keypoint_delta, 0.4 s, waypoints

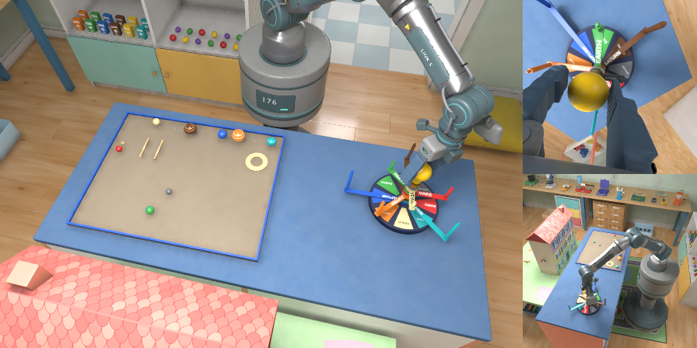R 435 851 577, 0 100 1, 92 -1 39, 63. Base. Camera 1009, -1 83 56, 100 1 0

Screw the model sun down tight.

R481500517553501453445500548 B500500500
